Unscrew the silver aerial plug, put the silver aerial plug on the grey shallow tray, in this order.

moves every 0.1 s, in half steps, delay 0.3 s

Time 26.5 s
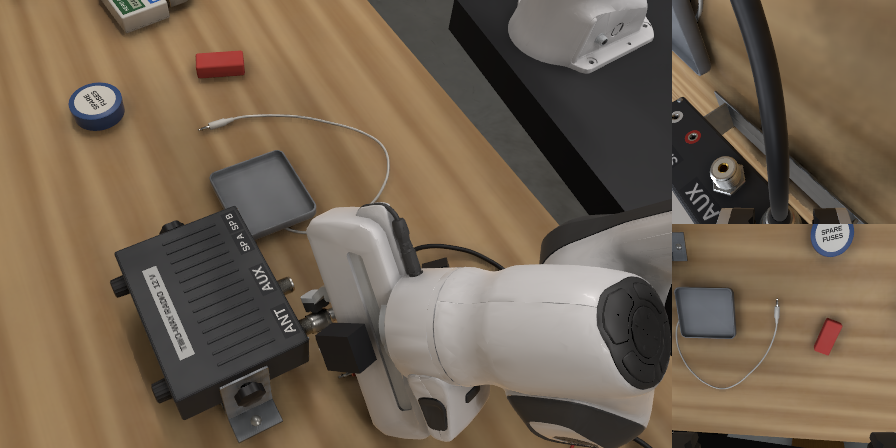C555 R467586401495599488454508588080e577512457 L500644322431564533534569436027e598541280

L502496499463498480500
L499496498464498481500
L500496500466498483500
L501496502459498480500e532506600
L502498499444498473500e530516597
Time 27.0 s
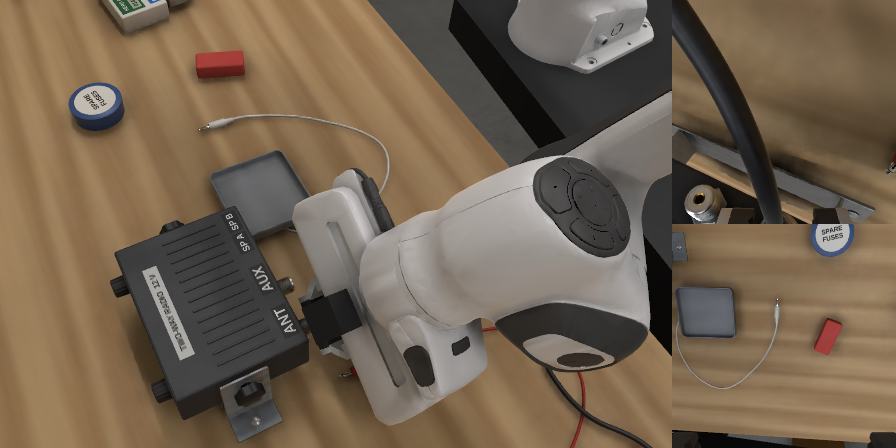C555 R467586401495599488454509588080e577512457 L501644322445583510542538417027e605531304

L500498497435498470500e523528594
L500496497431500468500e514542588
L501496494428500465500
L500494497435498468500
L502496499444498473473
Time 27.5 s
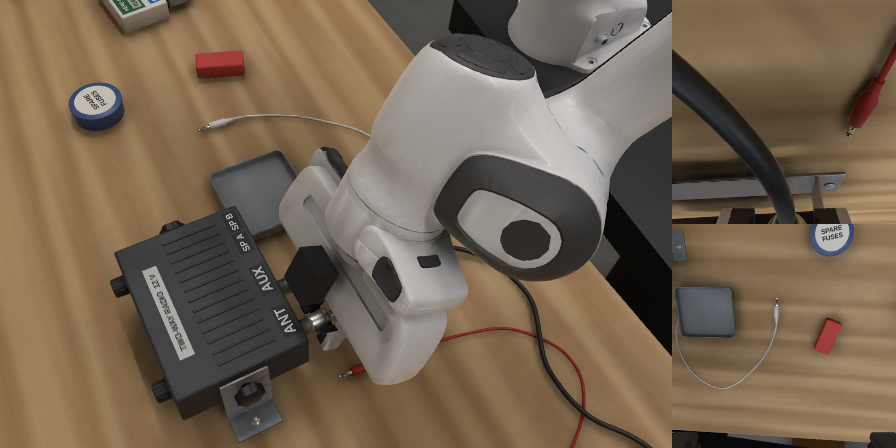C555 R467586402495599488454509588080e577512457 L501644322465589471545488411027e612534330

L502498496457500481500
L502500499474500487500
L499500498494500499500
L499502498516500508500
L498502501534500517500
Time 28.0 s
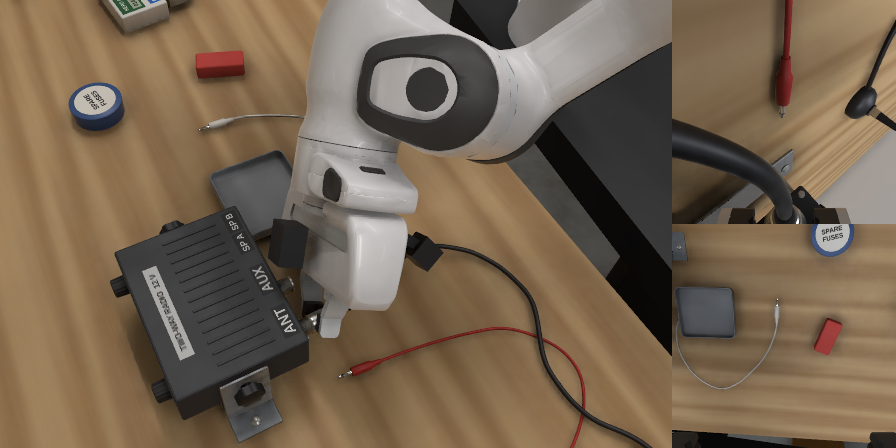C555 R467586402495599488454509588080e577512457 L501643321487567427534434433027e611548346

L498502501546500524500
L497504502558500530500
L498504504566500534500
L498506504569500534500
L496506505566500531500
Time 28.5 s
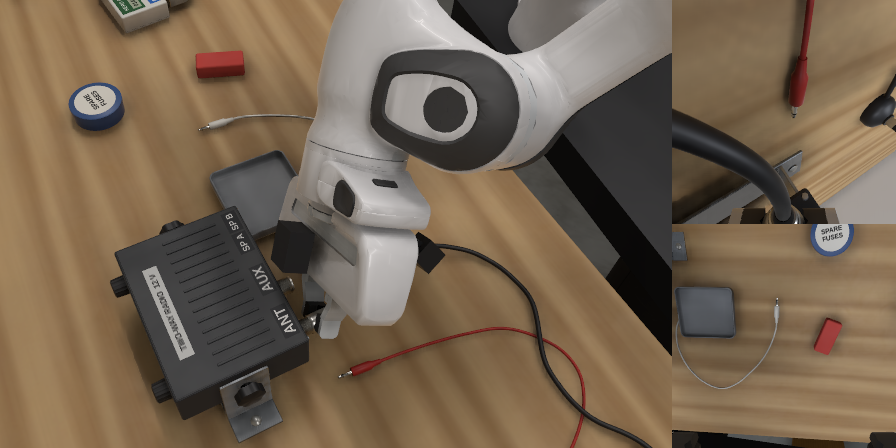C555 R467586402495599488454509588080e577512457 L501643321477581446542457420017e613538337

L498504504553500526500
L498504504540500521500
L500504503532500517500
L498504501530500515500
L498504501534500517500
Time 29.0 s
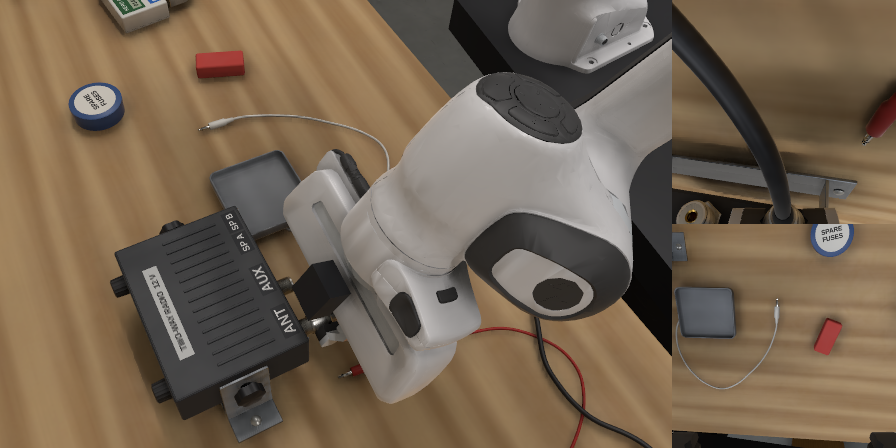C555 R467586401495599488454508588080e577512457 L501643322452587495545520413017e609531318

L498504501538500519500
L497502502538500519510
L497502502530500515500e476544411
L498500501523500511500e485536437
L498502501504500502500e496508488
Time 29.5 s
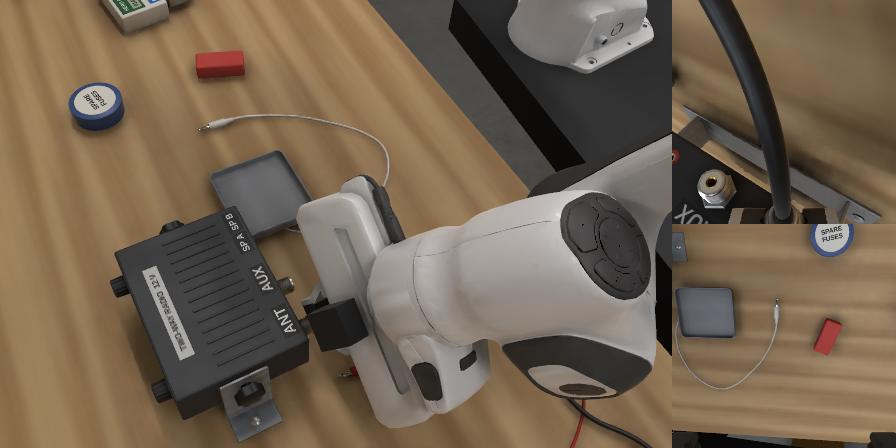C555 R467586401495599488454508588080e577512457 L501643322437574523538555426017e602534291

L500504500484500492500
L500500503470500485500
R500500500 L500502497460500479500
L502500499460500479500
L503498500464498481500
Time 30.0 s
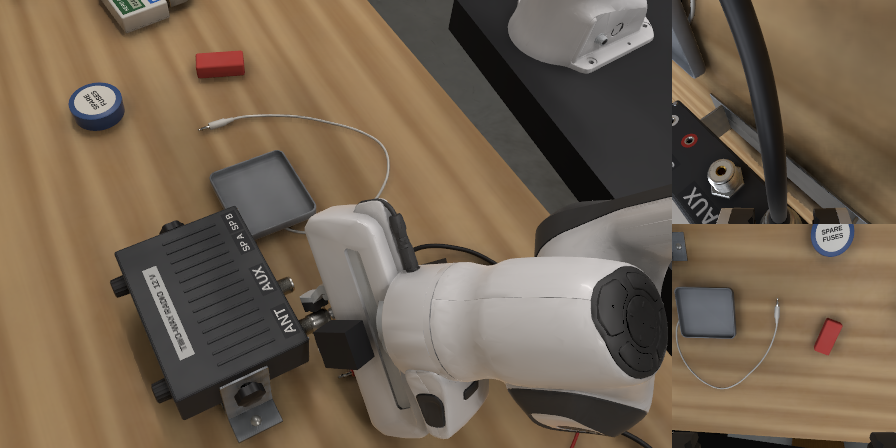C555 R467586402495599488454509588080e577512457 L500643323433567531534565433027e599539281

L502498499467498482500
L500494503468498483500
L500496500466498483500e532504600
L501498502454500476500e530512597
L499498496441500473500e527524596
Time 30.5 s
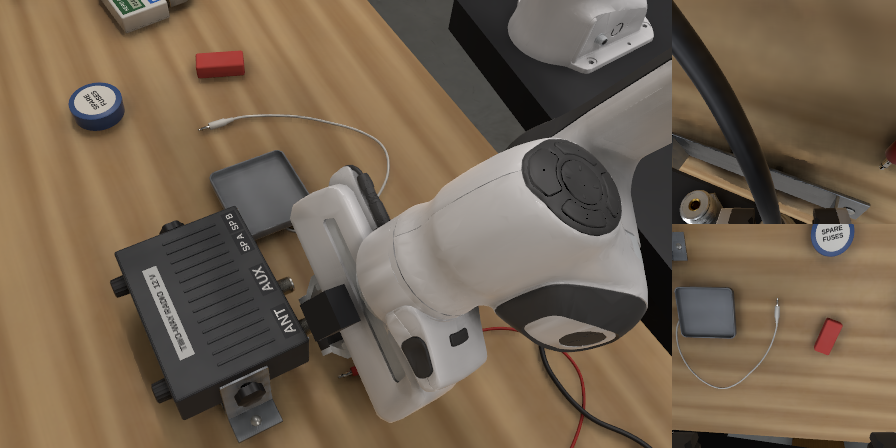C555 R467586402495599488454509588080e577512457 L501645322447585506543533416027e606531309

L500496497435498470500
L502498496431498468500
L502496499432500467500
L502496499439500470500
L500498497449500477473
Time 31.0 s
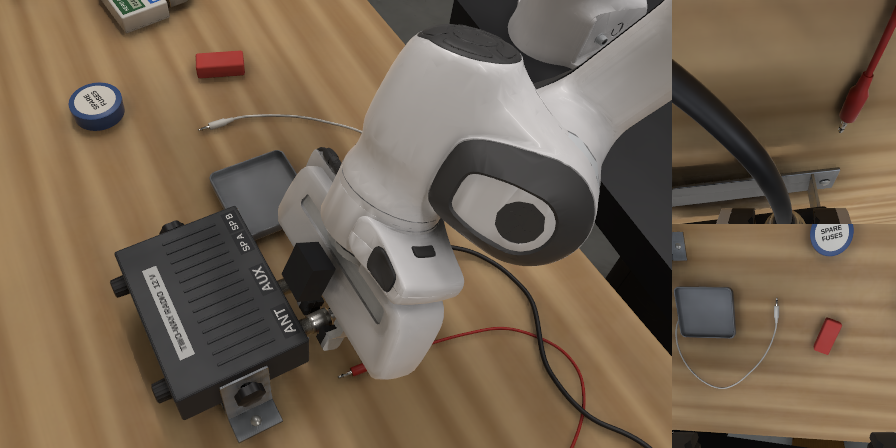C555 R467586402495599488454509588080e577512457 L501644321468588466545482412027e613536334

L502500499463500482500
hold
L500502500504500502500
L500502500524500513500
L500502503540500521500
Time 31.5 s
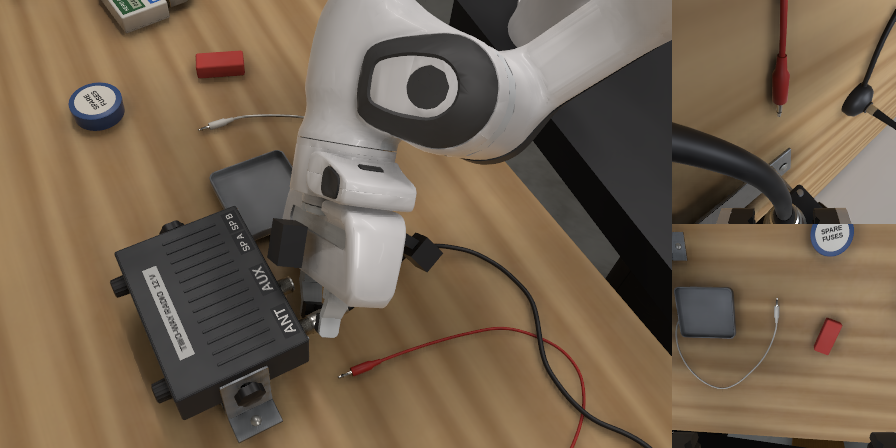C555 R467586402495599488454509588080e577512457 L501643321487566426533432435027e611550348

L500502503550500526500
L498504504561500530500
L498504504565500532500
L498504504561500530500
L499504506556500527500
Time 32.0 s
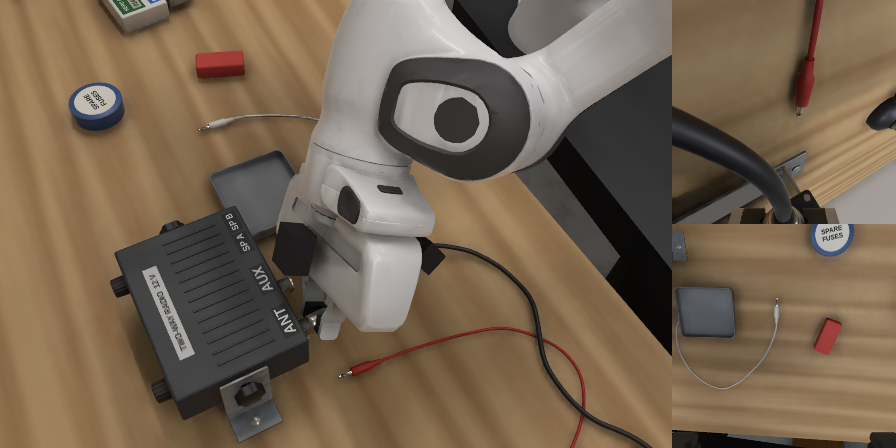C555 R467586402495599488454509588080e577512457 L501643321477580445541456420017e613541341

L498504504546500524500
L500504503537500518500
L500504503532500514500
L498502501530500515500
L498502501534500517500
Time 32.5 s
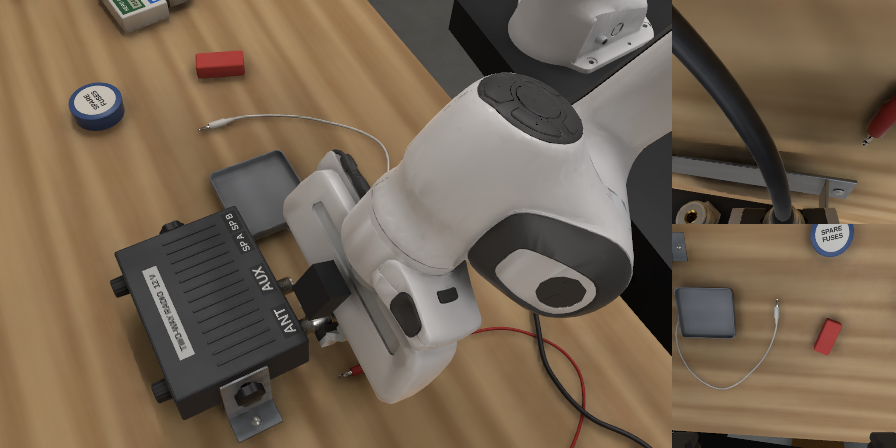C555 R467586401495599488454509588080e577512457 L501644322451587495545520413017e610531319

L500502503541502520500e465536382
L500502503542502521510e466546387
L500500503533500516500e474546413
L498500501521502509500e485534444
L498500501509502506500e493516476
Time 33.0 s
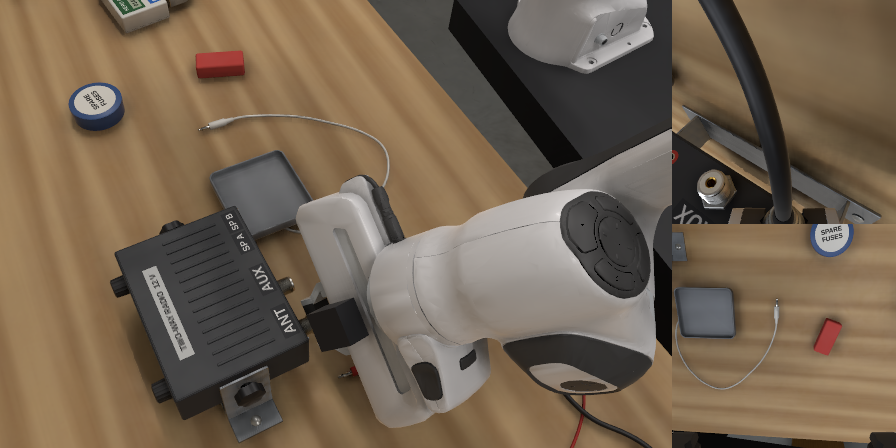C555 R467586401495599488454508588080e577512457 L501643322437574523538556426017e601535291

Le499504491
hold
hold
L500502500
hold
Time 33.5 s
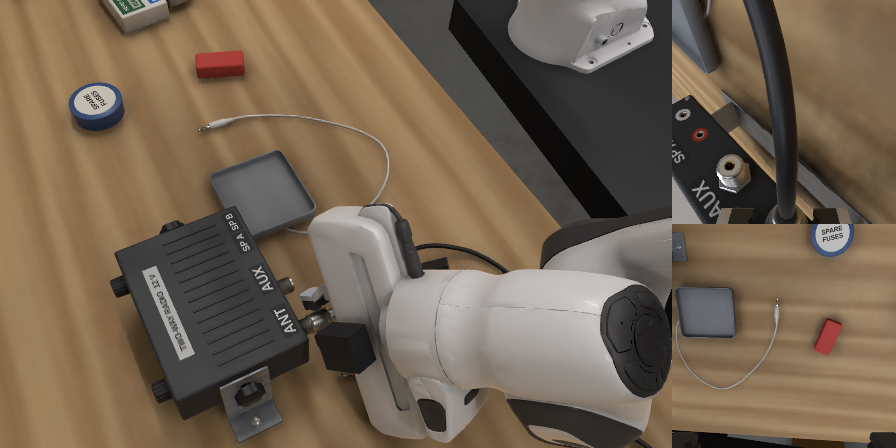C555 R467586402495599488454509588080e577512457 L500643323430562536532571438027e598542277

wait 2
L500500500491500494500
L502502499479500488500
L501500502466500483500
L500502497458498479500
L502496499459498480500
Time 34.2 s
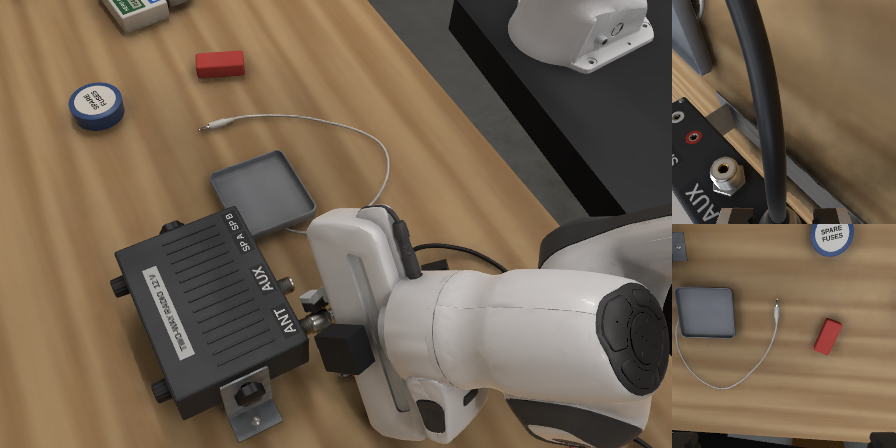C555 R467586401495599488454509588080e577512457 L500644322432564534533569436027e598541279

L502496499464498481500
L502496499466498483500
L500494500466498483500e533496604
L500494500462498481500e531504596
L501498494447498474500e529516595
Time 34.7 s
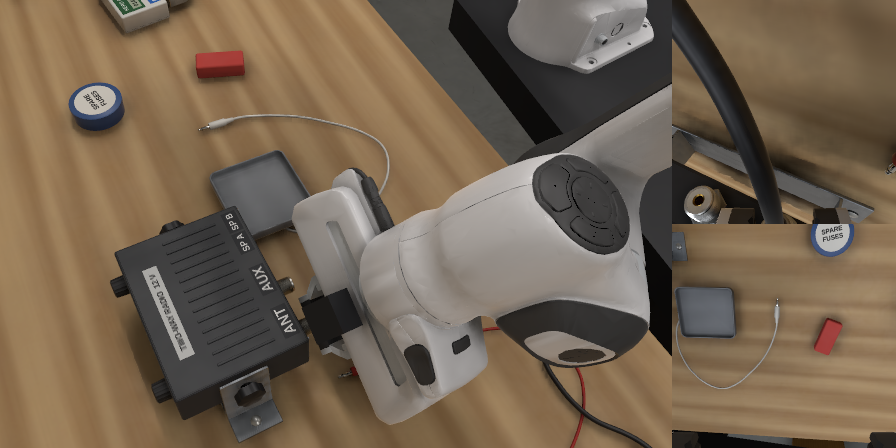C555 R467586401495599488454509588080e577512457 L501645322445583509542537417027e605531305

L502498499437500471500
L500494497431500468500
L502494496430500467500
L502494499435500468500
L502496499444498473473
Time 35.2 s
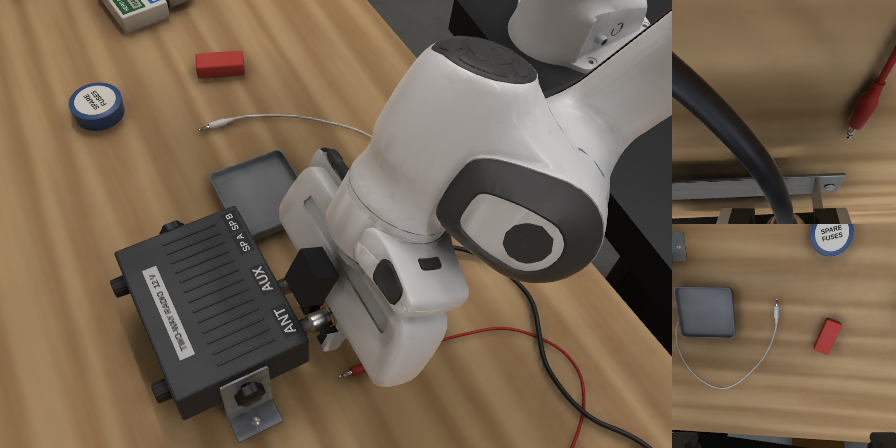C555 R467586402495599488454509588080e577512457 L501644321467588466544482412027e613537335

L500500497457498481500
L501500502471500487500
L500500500492500496500
L500502500515500507500
L498502501533500518500
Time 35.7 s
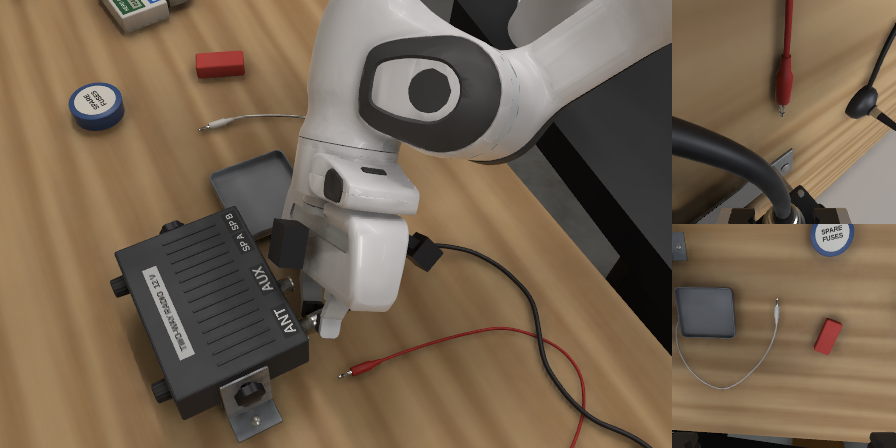C555 R467586402495599488454509588080e577512457 L501643321486567427535434433027e611548346

L500502503546500524500
L500504503558500530500
L498504504565500532500
L499504506566500531500
L499506506564500531500
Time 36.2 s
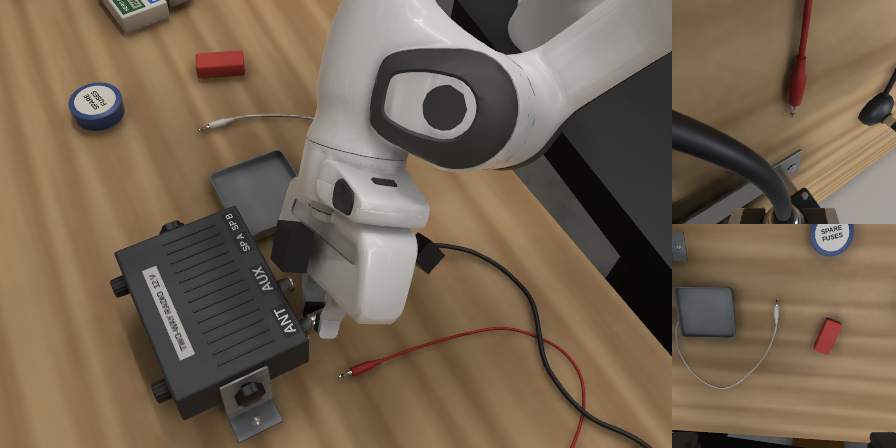C555 R467586402495599488454509588080e577512457 L501643321477580445541457420017e613539338

L499504506554500528500
L500504503540500521500
L500504503532500517500
L500504503530500515500
L500504503533500516500
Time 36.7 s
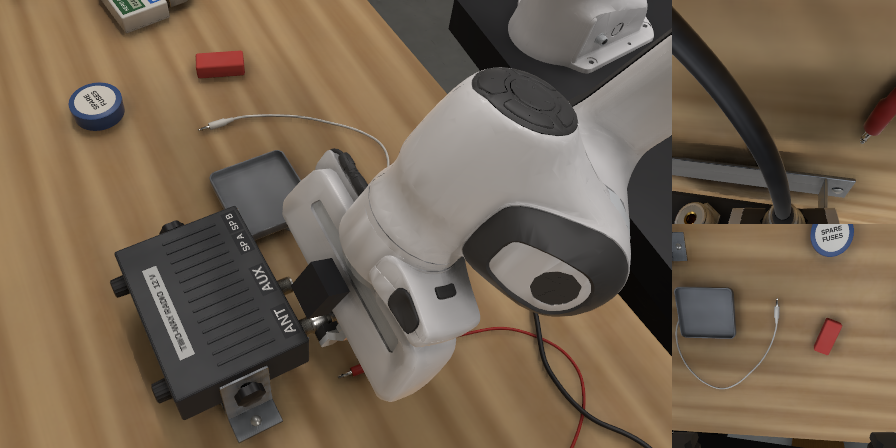C555 R467586401495599488454509588080e577512457 L501643322452588494545518413017e610531319

L500504503534500517500
L500502503537500518510e469542387
L500502503534502517500e474546398
L500500503526502513500e482542430
L500502503508500504500
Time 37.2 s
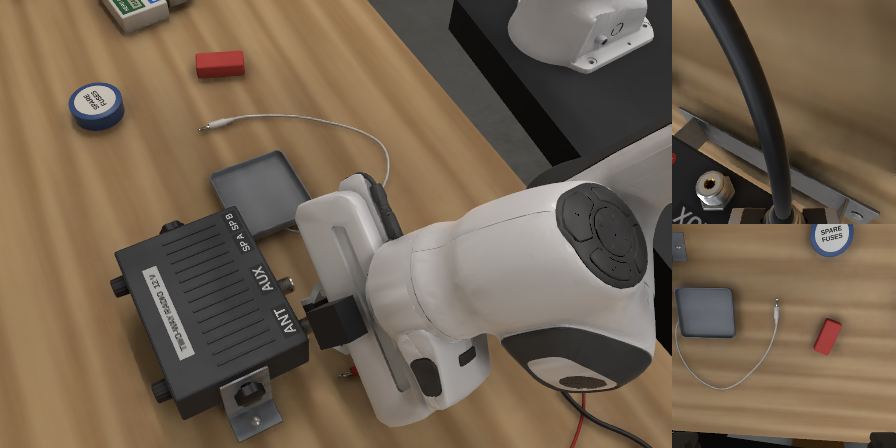C555 R467586402495599488454508588080e577512457 L501643322438575521539553425017e602534293

L500504500489500495500
L500502500474500487500
L500502497463500480500
L502500499460500479500
L502498499464498481500
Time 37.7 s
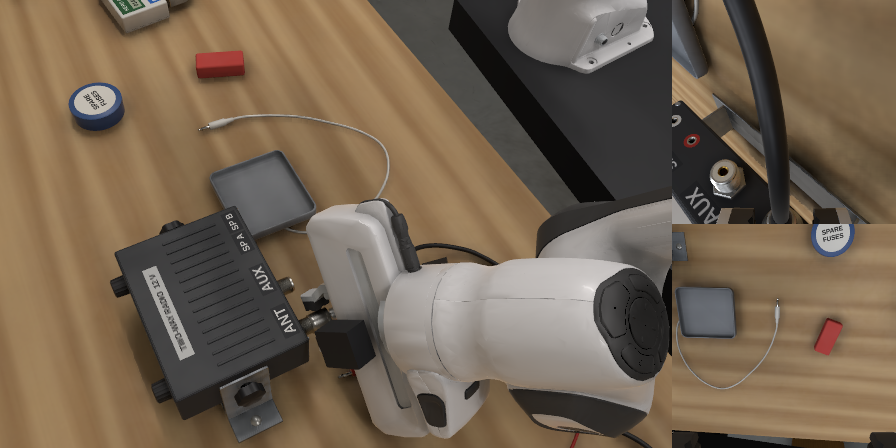C555 R467586401495599488454509588080e577512457 L500643323432566532534567433027e599540280

L502498499467498482500
L500496500468498483500
L500496500467498484500
L500498500459498480500e531510598
L500498500447498474500e529520595
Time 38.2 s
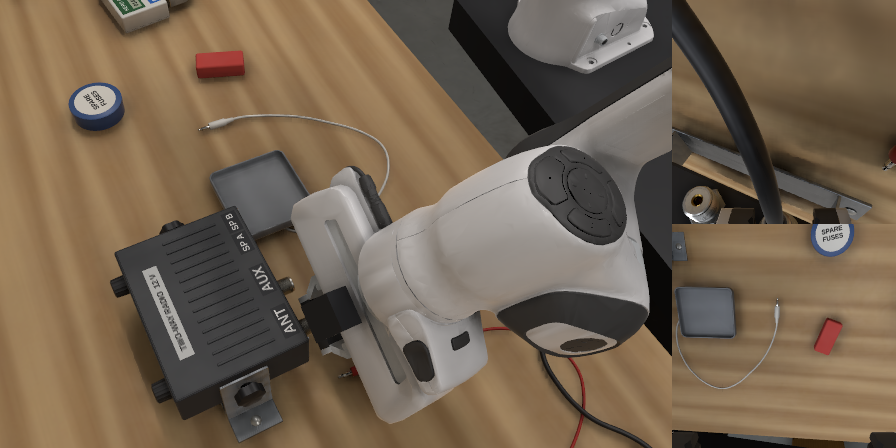C555 R467586401495599488454509588080e577512457 L501644322446584508542535416027e606531307

L501498494437500471500
L502496499432500467500
L502496496431498466500
L502498496436500469500
L503498498444500473473
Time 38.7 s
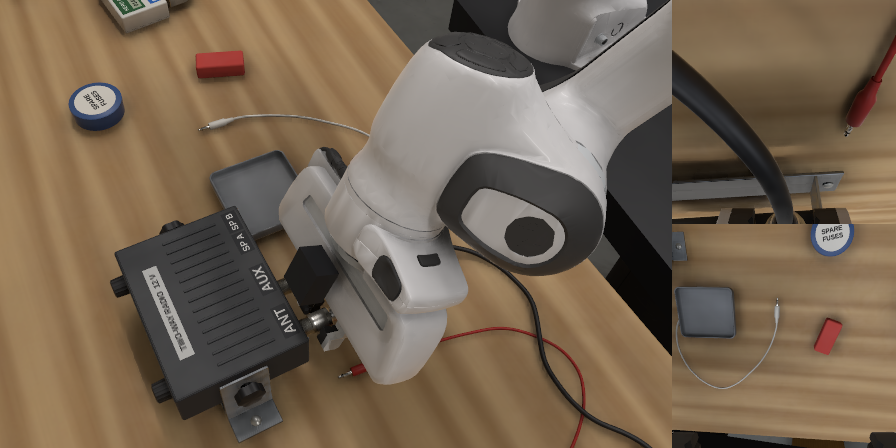C555 R467586402495599488454509588080e577512457 L501644322465589470545488411027e613535332

L502500499459500480500
R500500500 L500502500474500487500
L500502497494498499500
L500502500516500508500
L500502503534502517500
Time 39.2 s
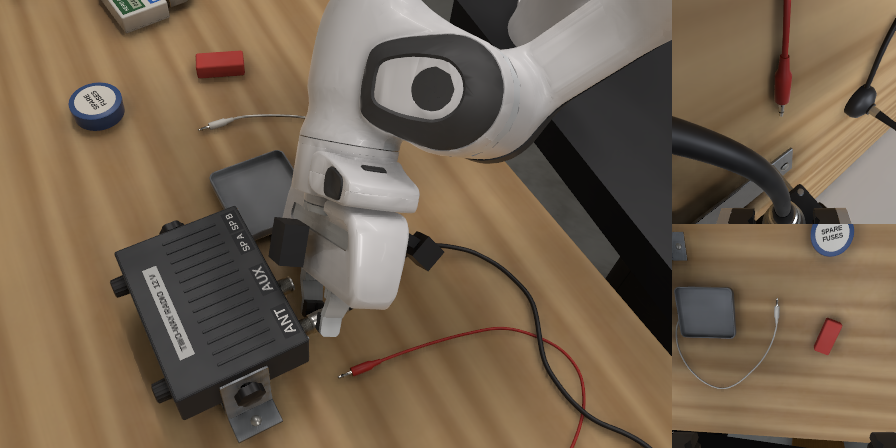C555 R467586402495599488454509588080e577512457 L501643321487565426533432435027e611551349

L500502503546500524500
L498504504560500529500
L498504504566502531500
L498504504564500531500
L499504506557500528500
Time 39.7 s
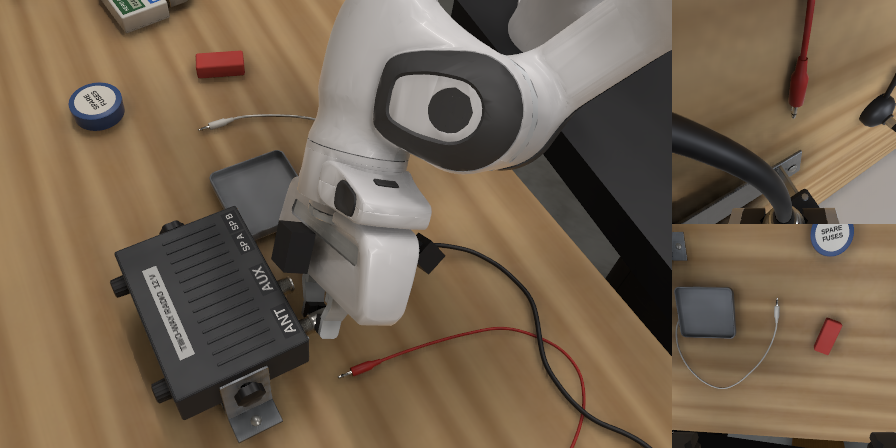C555 R467586402495599488454509588080e577512457 L501643321479578440541451423017e613543343

L499504506550500526500
L500502503540500521500
L500504503533500516500
L500502503530500515500
L498502501530500515500
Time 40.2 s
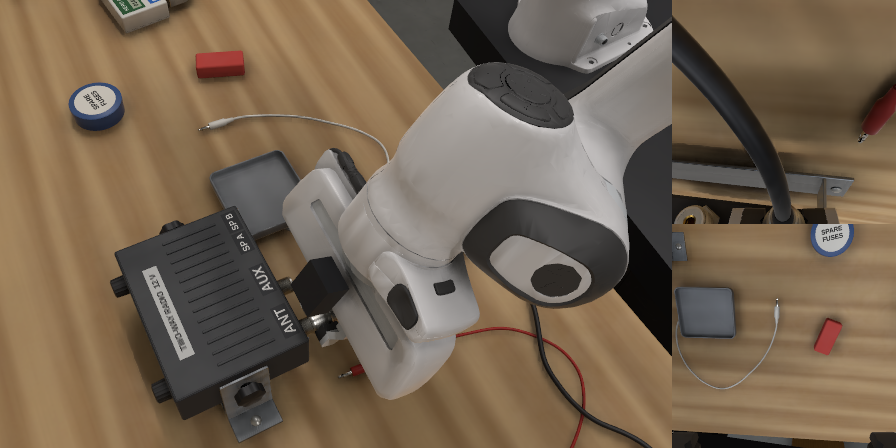C555 R467586401495599488454509588080e577512457 L501644322451587495545520413017e609531316

L500502503537500518500
L500502503542500521510
L500500503537502518500
L500500503526502513500e481540432
L498500501511500505500e492514481
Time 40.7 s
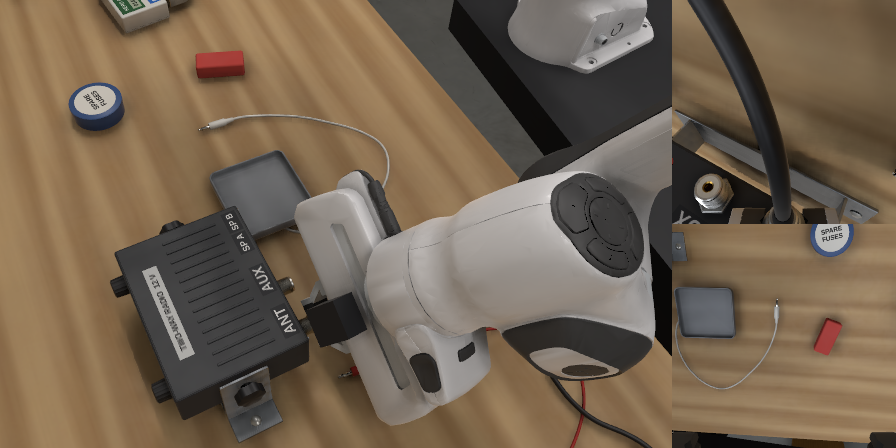C555 R467586402495599488454509588080e577512457 L501643322438576519539551424017e602533294

L500502500491500494500e506486525
L500502500472500485500
L502506499458500479500
L502500499457500477500
L502496499462498481500
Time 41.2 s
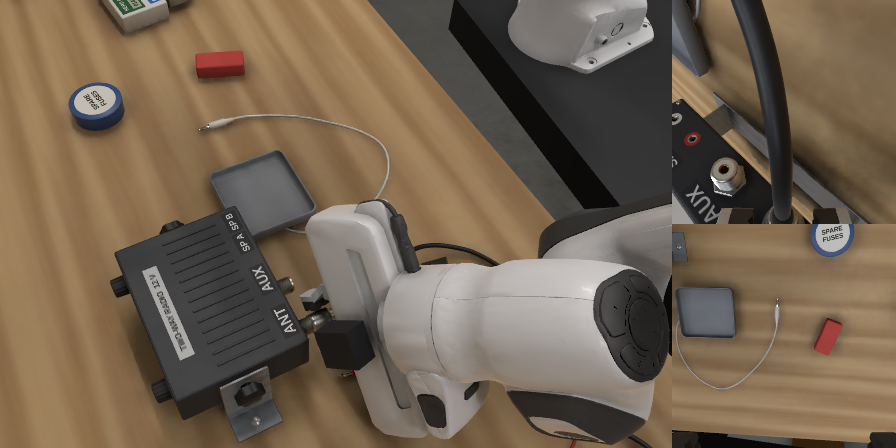C555 R467586401495599488454509588080e577512457 L500643323432566532534567434027e599539281

L502498496466498483500
L501498502467498482500
L500496500464498481500e532504600
L502498499451500476500e530514597
L502500496439498470500e527524596
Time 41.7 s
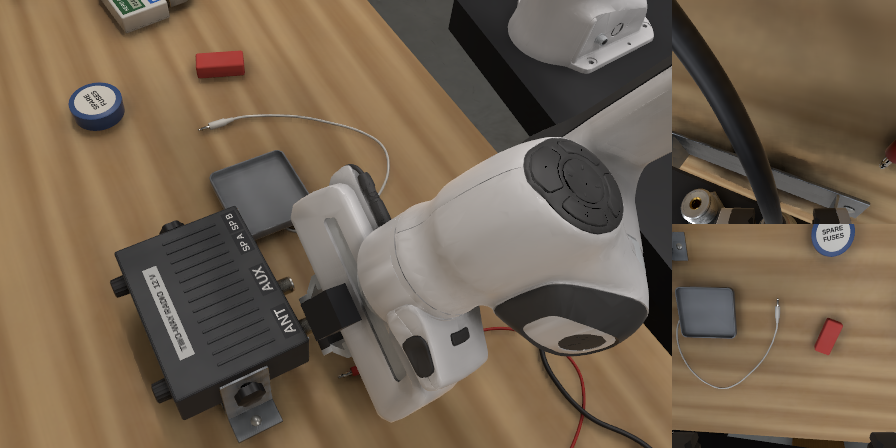C555 R467586401495599488454509588080e577512457 L501644322446584506542533416027e606531309

L500498497432498467500
L502496496428500465500
L502496496432500467500
L502496499440500471473
L500498497452500478500
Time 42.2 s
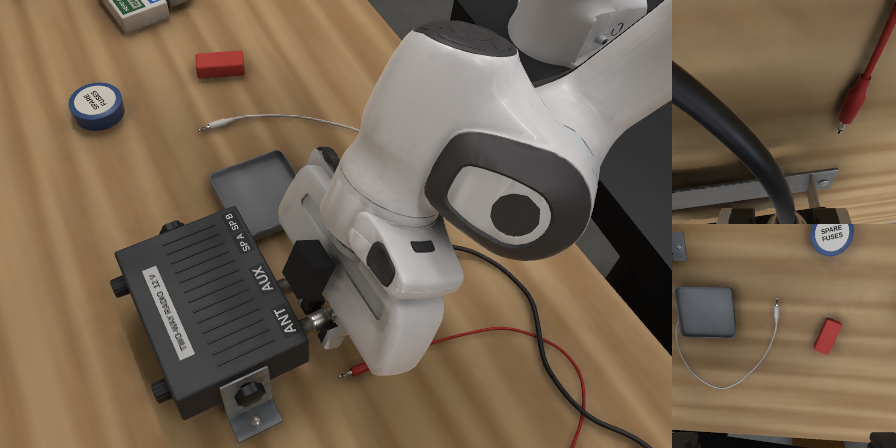C555 R467586402495599488454509588080e577512457 L501644322469588464544480413027e613536334

L502500499465500486500
L502500499480498492500
hold
L499502498499500498500
hold
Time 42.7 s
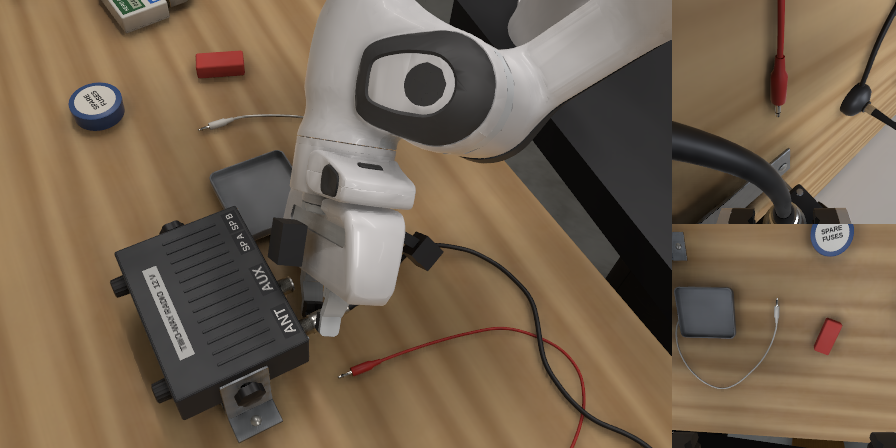C555 R467586402495599488454509588080e577512457 L501643321487565425533431435027e611550348

hold
hold
L499502498511500505500
L497502500523500511500
L497504500534500517500
L498504501546500524500
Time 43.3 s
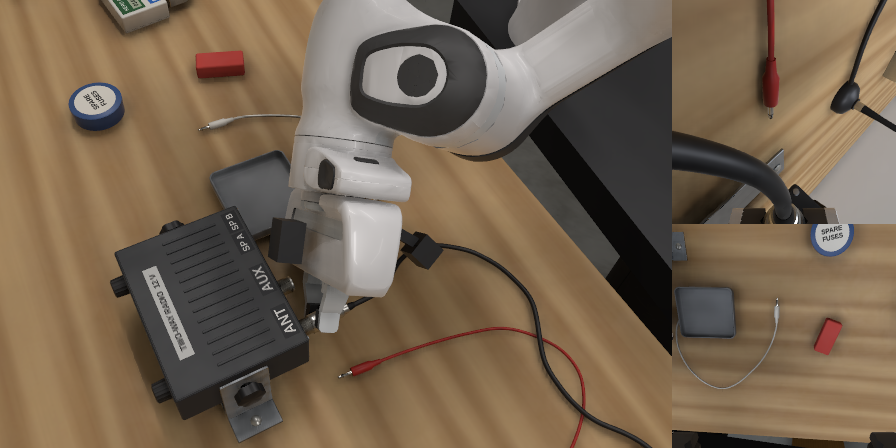C555 R467586402495599488454509588080e577512457 L502643321489563423533429437017e611551348

L497506502558500530500
L497506502565500532500
L498506504568502533500
L496506505565502532500
L498504504553500526500
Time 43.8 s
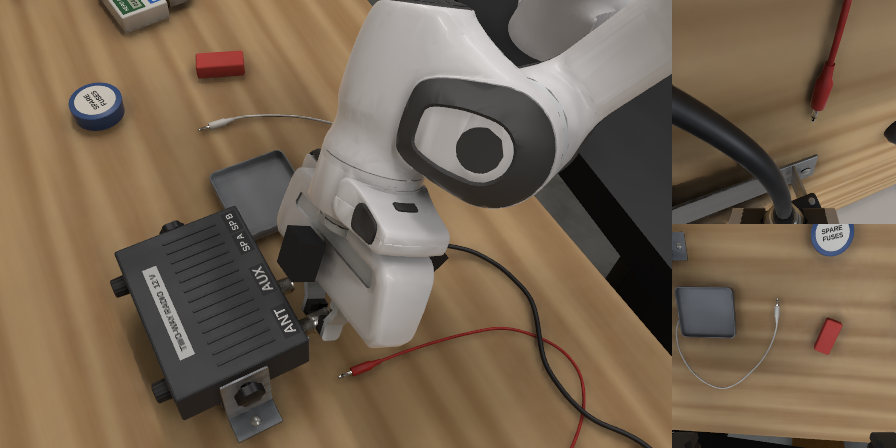C555 R467586402495599488454509588080e577512457 L501643321471585456544472415017e613539338

L497504502538500519500
L497504502532500517500
L497504502530500515500
L498504501533500516500
L497504502536500519500
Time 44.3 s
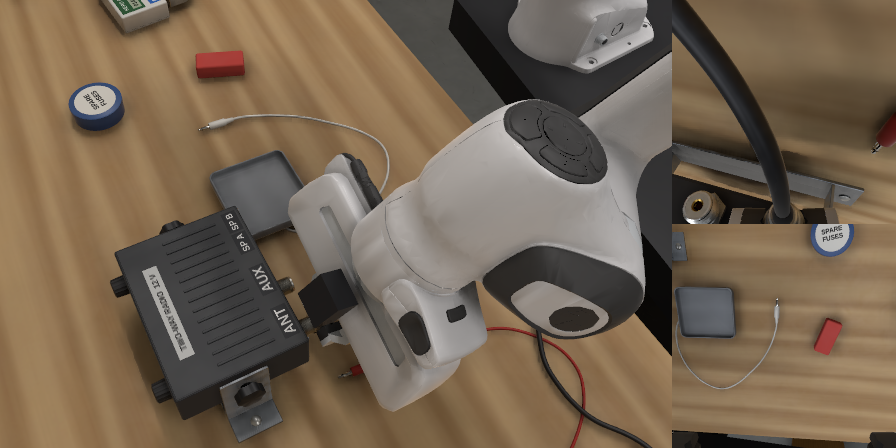C555 R467586402495599488454509588080e577512457 L501643322448585502544529415017e609530314

L497504502538500519510e469544387
L497502502534500517500
L497502502526500513500
L497502502510500503500
L499502498491500494500
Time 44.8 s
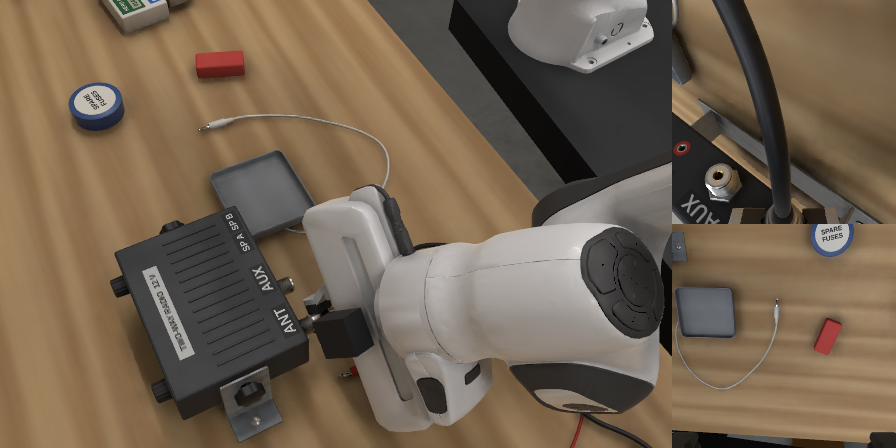C555 R467586402495599488454508588080e577512457 L501643323434569529535563431017e601536286

L500500500475502489500
L502502499466500483500
L502500499462498481500
L502498499464498481500
L502496499467498482500
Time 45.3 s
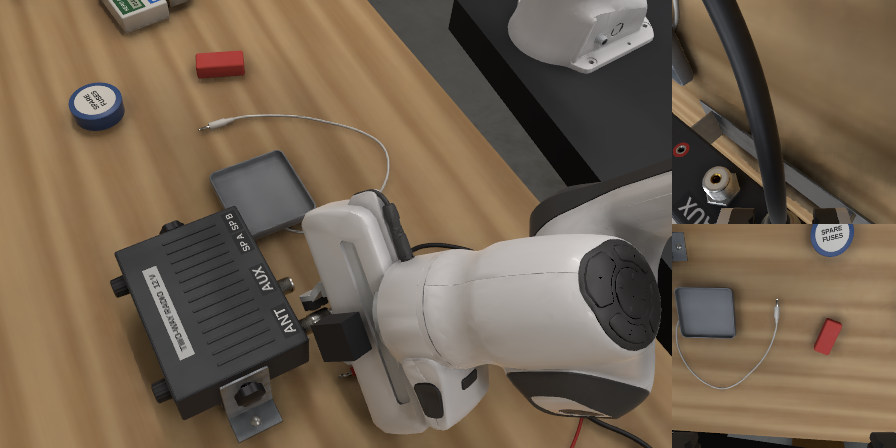C555 R467586401495599488454509588080e577512457 L500644322436572526537559428027e600538284

L503496498468498483500
L501494502468500486500
L499498498463498482500e530508597
L500500497451498476500e529518595
L502498496441498473500
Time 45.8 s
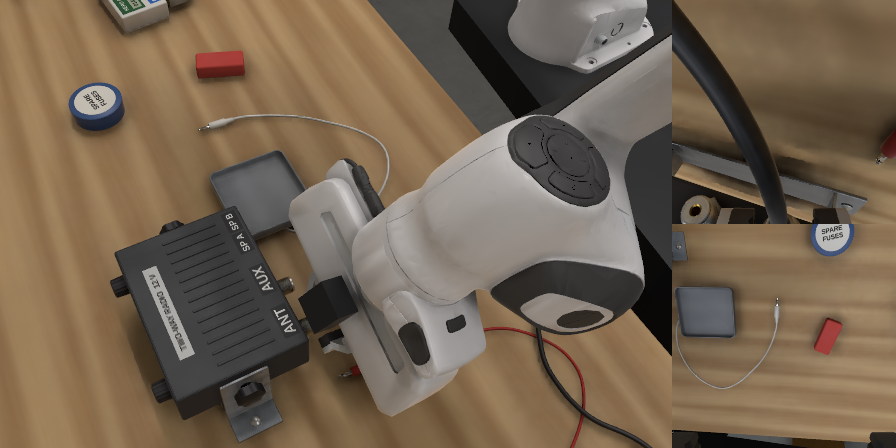C555 R467586402495599488454509588080e577512457 L501644322449586501543527414027e607531312

L502496499436500469500
L502496496431500466500
L502496496434500469500
L502496499441500473473
L500498497453498479500
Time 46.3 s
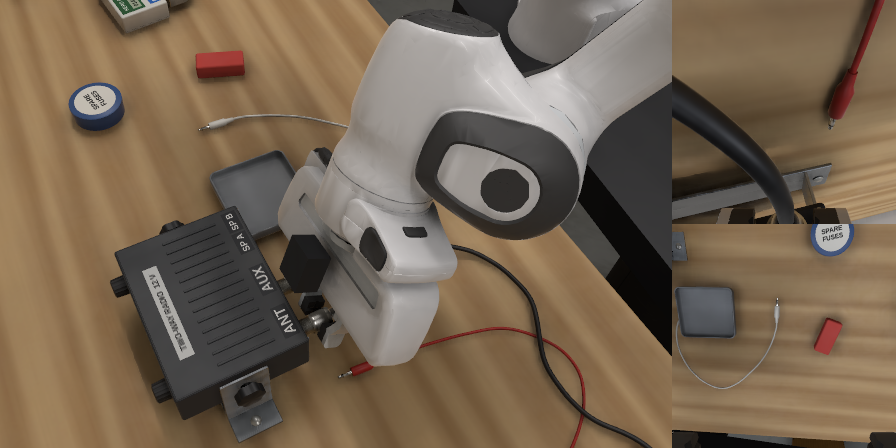C555 R467586401495599488454509588080e577512457 L501644321475584451542464417027e614540340

L500500497467498484500
L502500499488500494500
L500502500511500505500
L500502500529500516500
L500502503543500523500
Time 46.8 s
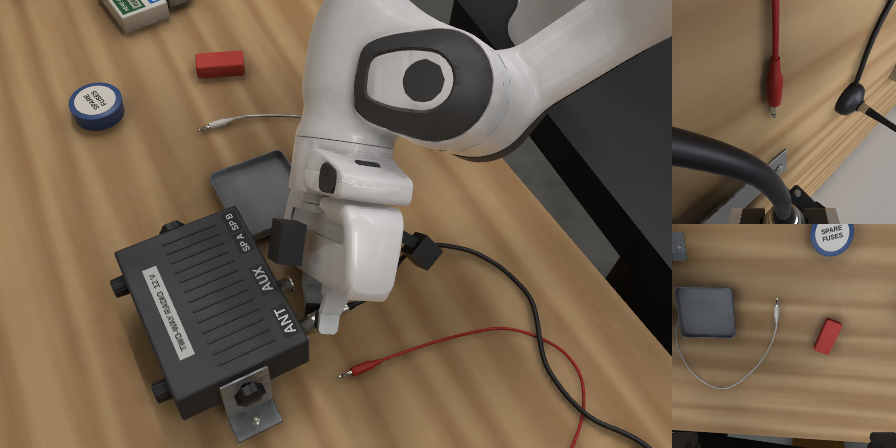C555 R467586402495599488454509588080e577512457 L502643321489564424533430437017e612552350

L500504503557500528500
L498506504565502532500
L498504504561502530500
L499504506556500527500
L499504506552500524500
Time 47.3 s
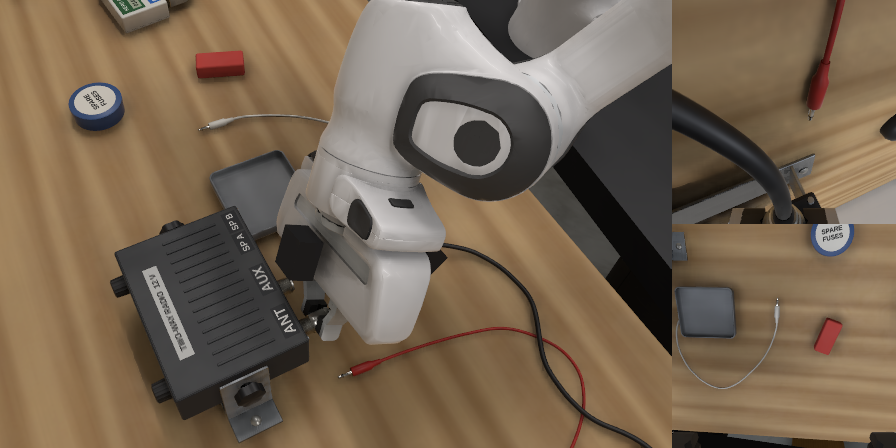C555 R467586402495599488454509588080e577512457 L501643321473584454544468416017e614541341

L500504503542500521500
L500504503534500517500
L500504503530500515500
L500504503529500513500
L500504503533500516500
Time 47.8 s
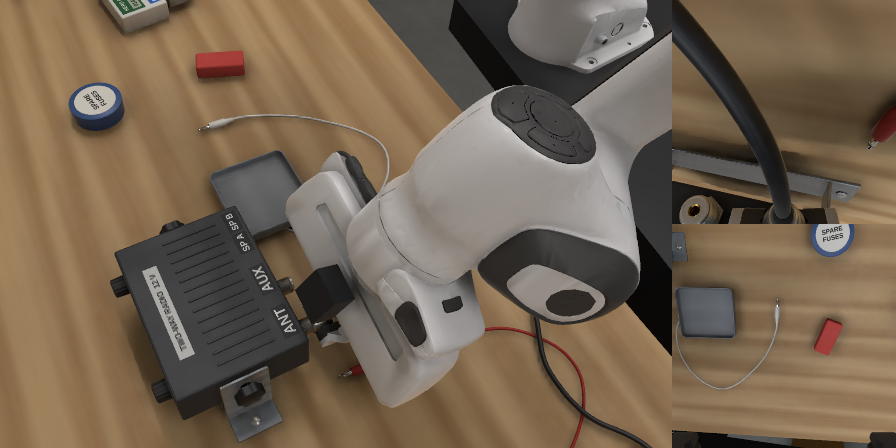C555 R467586402495599488454509588080e577512457 L501643322449586498544524414017e610531319

L500504503538500519500e465534385
L500502503541502520510e467546388
L500502503533502516500e474546413
L500502503520500510500
L500502503500500500500
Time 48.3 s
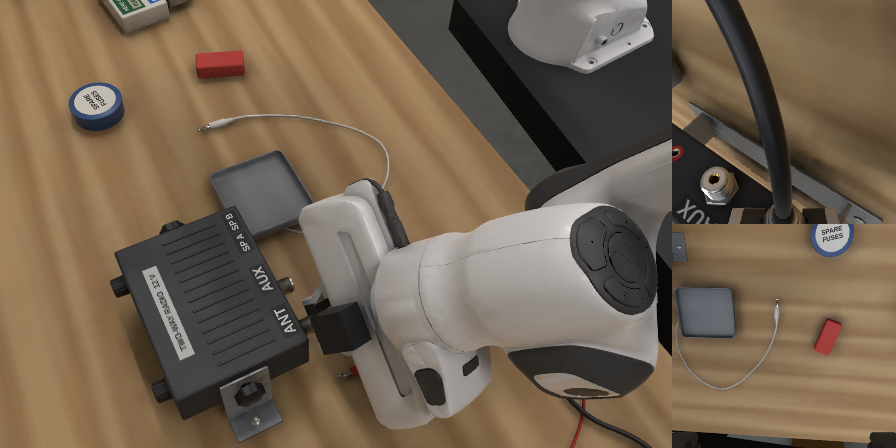C555 R467586401495599488454509588080e577512457 L501643322435572525537559428017e602534290

L500504500480502490500
L500502500464502481500
L500504497457500477500
L500498500459498477500
L500496500464498481500
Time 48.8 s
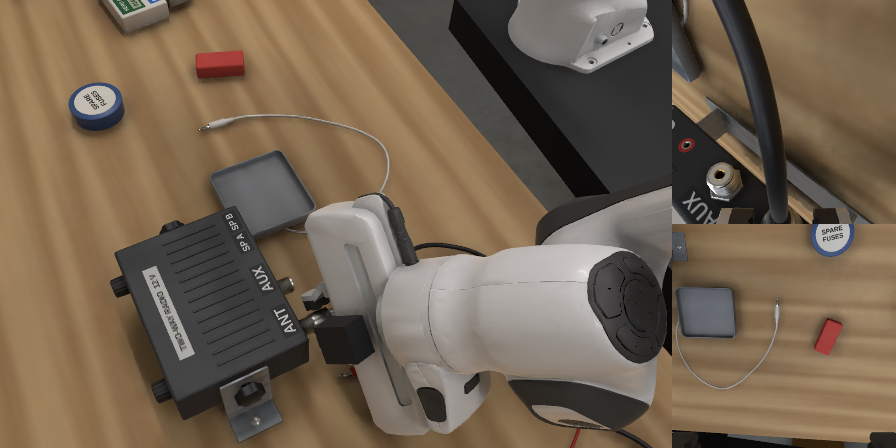C555 R467586401495599488454509588080e577512457 L501644322435570528536561429027e599538282

L502496499466498483500
L501496502467498484500
L498496501460498482500e530508597
L500500497447498474500e527518593
L501498494439498470500e525530593
